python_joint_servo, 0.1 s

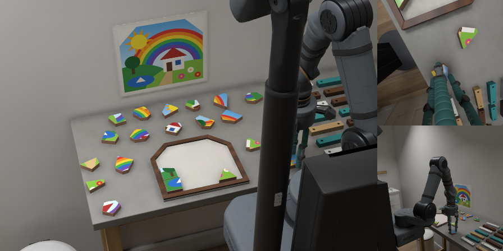R joints 67 -81 22 136 -6 25 -106, 375 -84 804, 0 0 -100, 92 39 0, 45. Torso joints 674. Base. Camera -728 488 1947, 74 -19 -64, -27 -96 -2
arm.servo_j([1.174, -1.409, 0.392, 2.375, -0.107, 0.431, -1.852])
arm.gripper.move(0.045)
torso.move(0.674)
base.move(0.000, 0.000, 0.000)

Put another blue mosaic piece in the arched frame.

arm.servo_j([1.171, -1.406, 0.377, 2.374, -0.111, 0.449, -1.858])
arm.gripper.move(0.035)
